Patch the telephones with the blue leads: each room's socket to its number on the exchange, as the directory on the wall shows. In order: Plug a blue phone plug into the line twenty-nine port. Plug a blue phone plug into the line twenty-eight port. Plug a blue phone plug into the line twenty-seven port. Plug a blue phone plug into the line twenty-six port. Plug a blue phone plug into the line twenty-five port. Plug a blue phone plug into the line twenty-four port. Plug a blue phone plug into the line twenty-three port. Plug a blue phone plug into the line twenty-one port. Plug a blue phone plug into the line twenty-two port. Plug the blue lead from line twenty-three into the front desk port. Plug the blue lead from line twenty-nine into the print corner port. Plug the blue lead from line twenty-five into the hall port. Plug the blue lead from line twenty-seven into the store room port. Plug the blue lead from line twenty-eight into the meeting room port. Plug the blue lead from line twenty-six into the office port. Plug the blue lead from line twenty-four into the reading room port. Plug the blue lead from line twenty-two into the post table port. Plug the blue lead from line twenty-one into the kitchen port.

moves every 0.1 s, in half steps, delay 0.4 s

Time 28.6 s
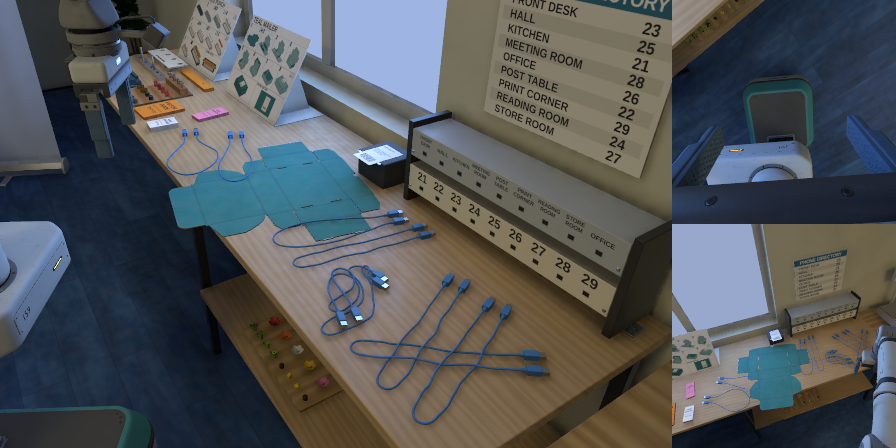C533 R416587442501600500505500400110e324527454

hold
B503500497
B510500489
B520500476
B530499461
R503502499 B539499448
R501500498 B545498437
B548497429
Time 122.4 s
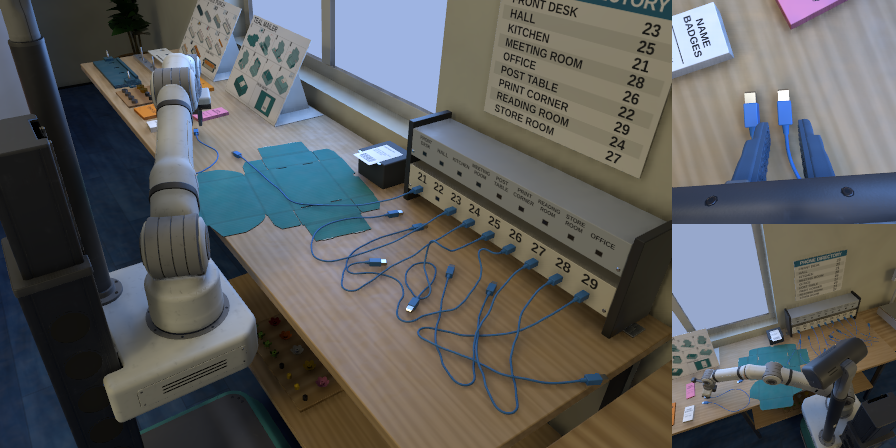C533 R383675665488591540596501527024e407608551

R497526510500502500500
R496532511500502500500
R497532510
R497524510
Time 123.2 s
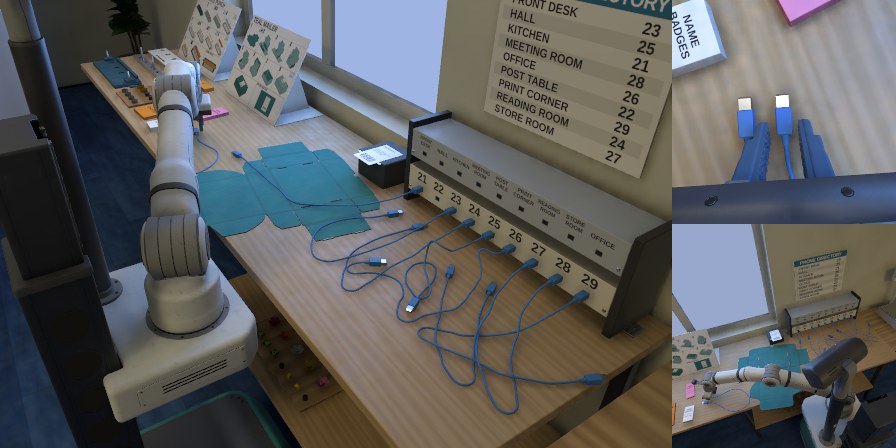C533 R383681667489591541596500526024e406613553

hold
R500498500500502500475
hold
hold
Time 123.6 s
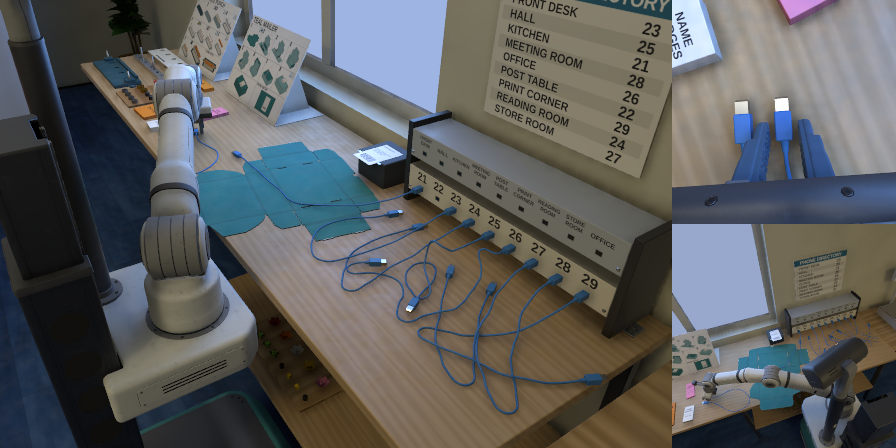C533 R383683668489591541597500526024e406615554

hold
hold
hold
R500490497
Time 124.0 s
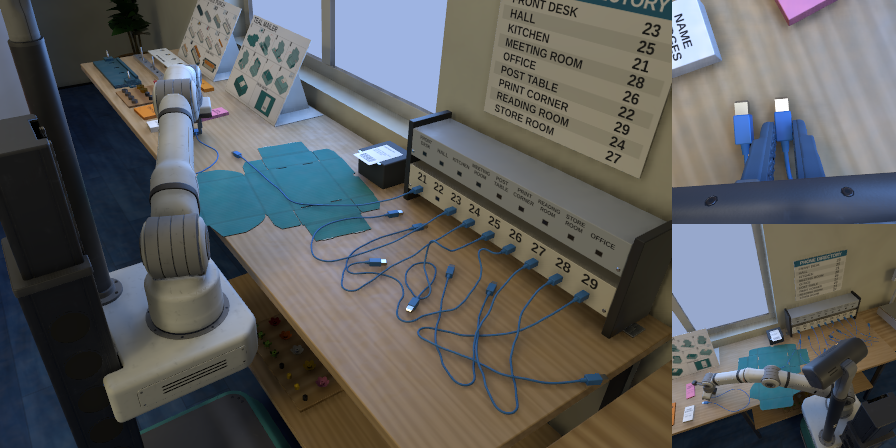C533 R383683668489591541597500525014e406615554

R502470493
R504444486500502500500
R509422483500508500500
R522424467500512500500
R540446441500514500500
R554468417500516500500
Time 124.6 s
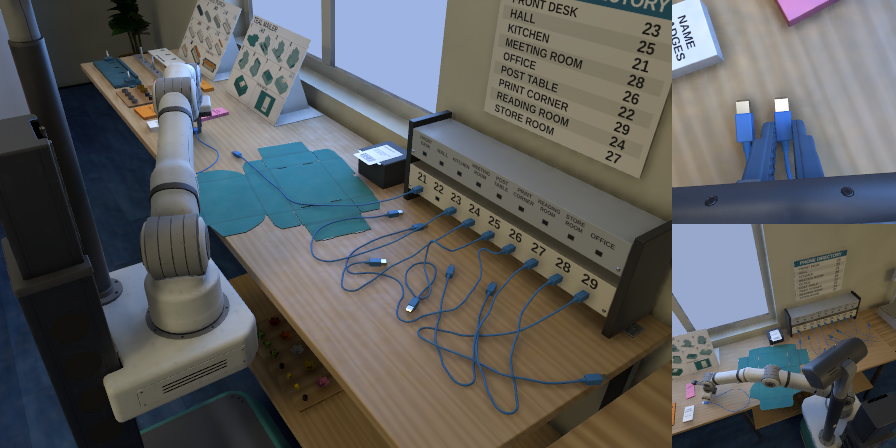C533 R383681667489591541597500525014e406613553

R560482407500516500500
R561488406499518498500
R561490406497520500500
R561490406497522500500
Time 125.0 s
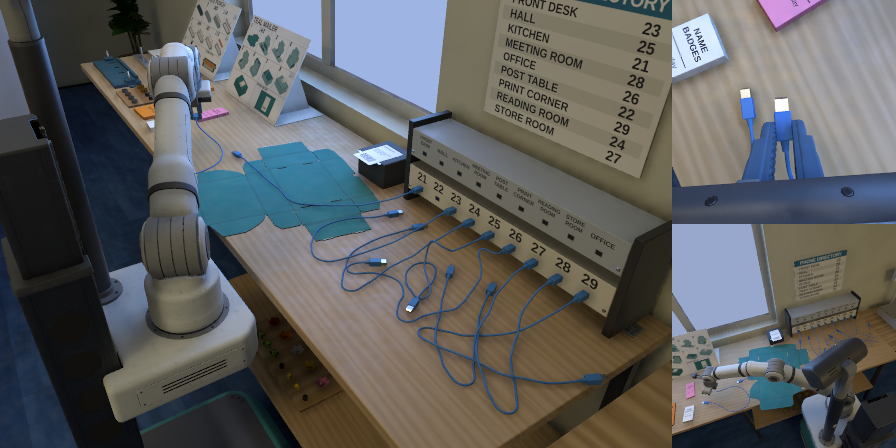C533 R388667660492590542598500518014e408597545

R561490406497522500500
R561490409499522498500
R562488411500524500500
R565488411500524500500
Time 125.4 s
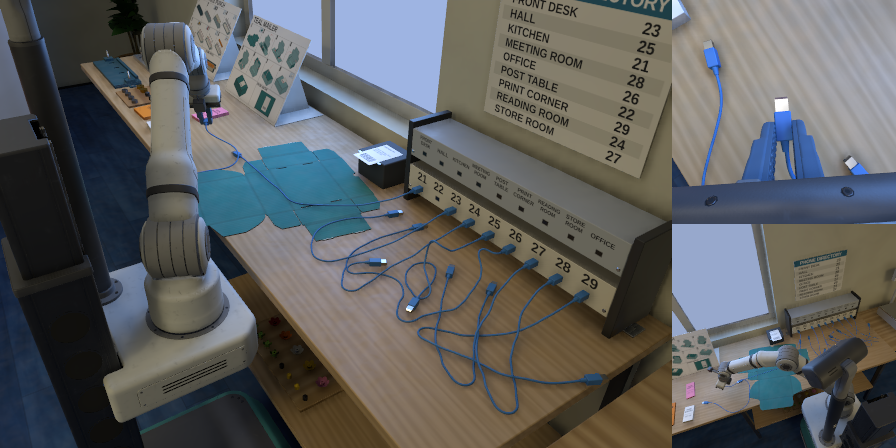C533 R400663640498590543600500505014e414577530

R568488411497524500500
R571488416497524500500
R571486419497524500500
R574484419499524498500
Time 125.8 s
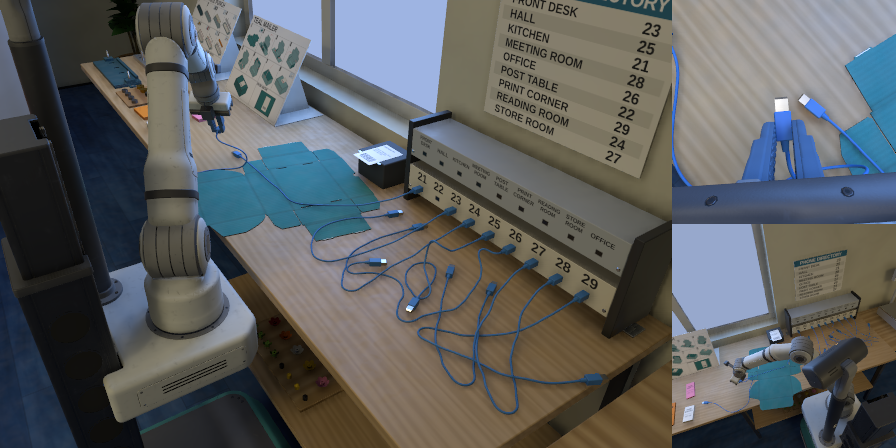C533 R414661621505590543599500488014e418565514

R576484422499524498500
R579484425499524498500
R580484427500524500500
R581484429500524500500
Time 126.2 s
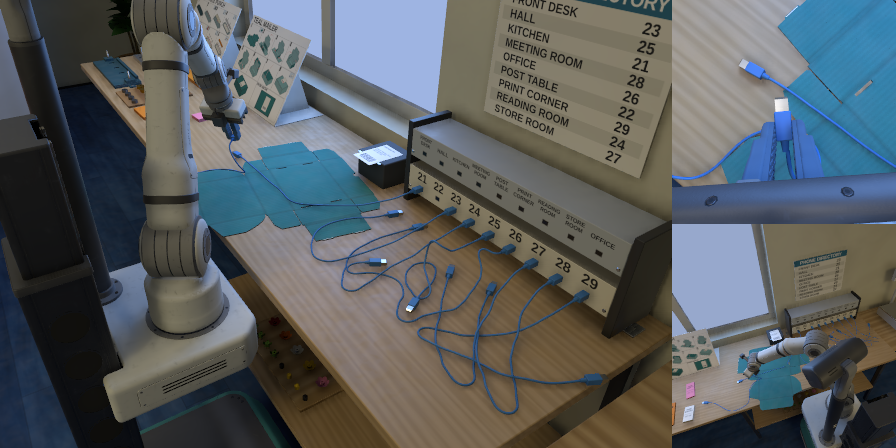C533 R428659603512591541596501471014e423558500

R583484427497522500500
R584484429497522500500
R584482429499520498500
R582482430499520498500
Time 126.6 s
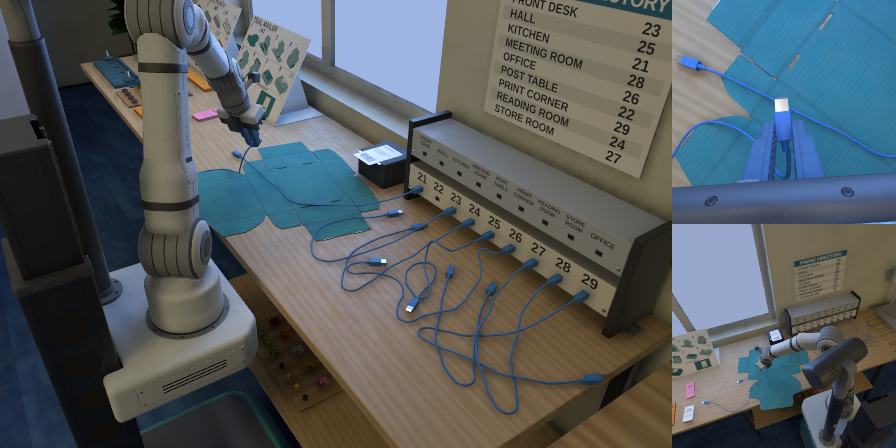C533 R443656588518591538590500457014e426553486

R581484429499518498500
R582486430500516500500
R584486429500514500500
R584488429499514498500
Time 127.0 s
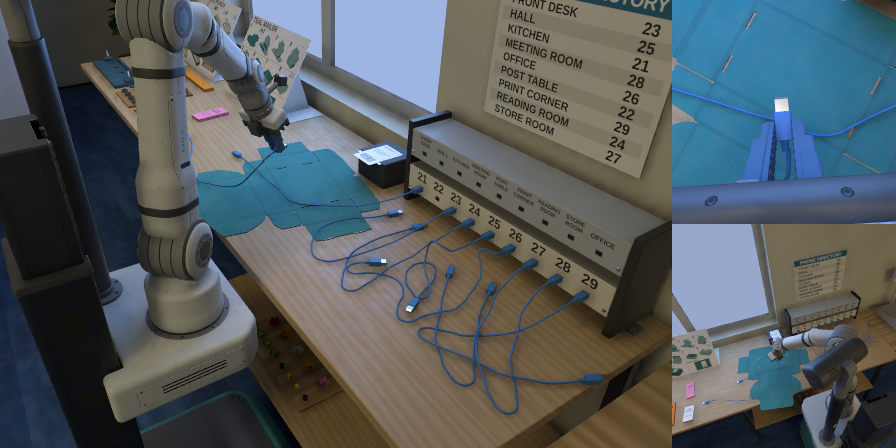C533 R463652571524591534581501442014e427551475

R583492427499512498500
R584496426499512498500
R586498428500514500500
R584502429500516500500
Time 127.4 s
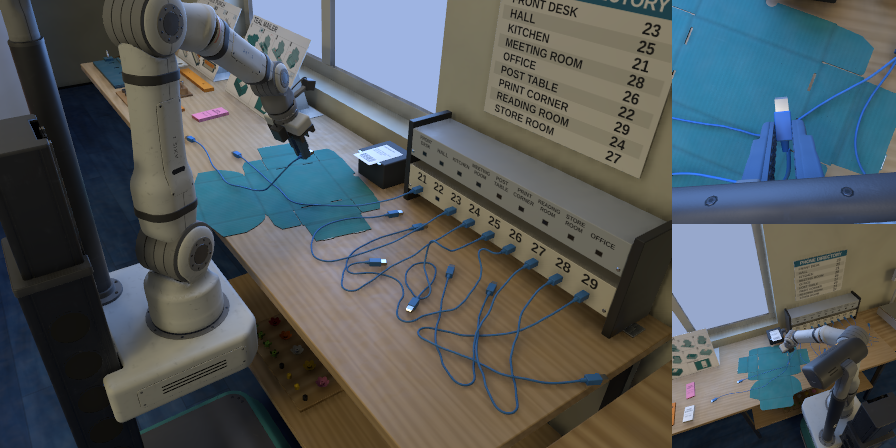C533 R478649558527591532574501433014e426550466

R584504429499518498500
R587508432499518498500
R591514438499516498500
R593528457497512500500
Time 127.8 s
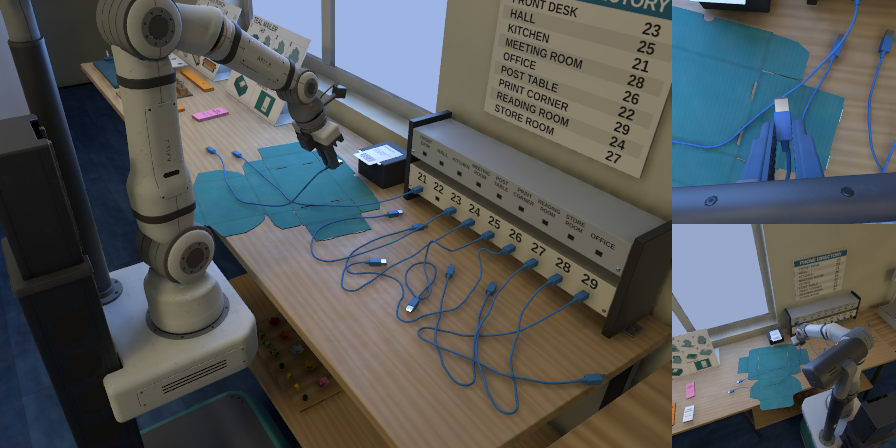C533 R497648540531591529567501426014e425550463

R593544483
R589560509
R582568530
R575566543
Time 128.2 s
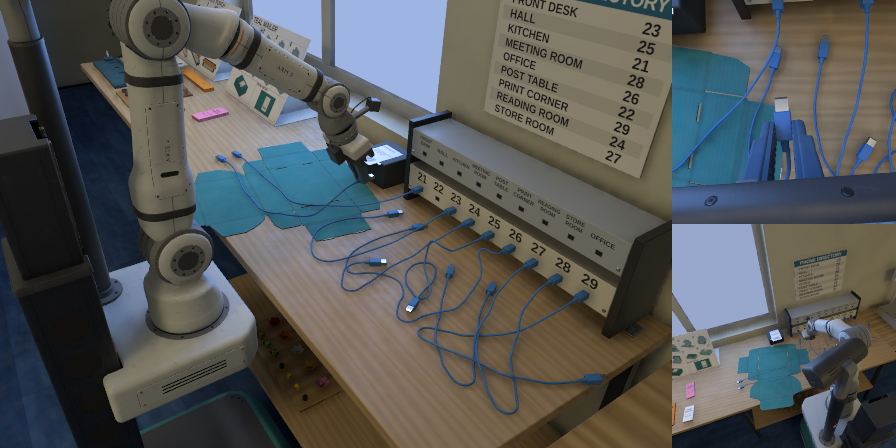C533 R515650526534591524557501418014e430550466

R570560547502500499500
R562542540
R550518532
R533502520
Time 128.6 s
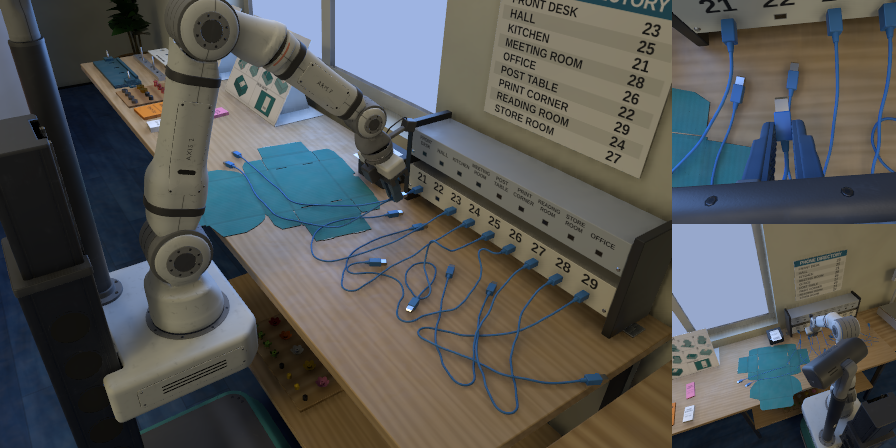C533 R534661526534591522555500416014e448554475

R515500509
hold
hold
R512496506
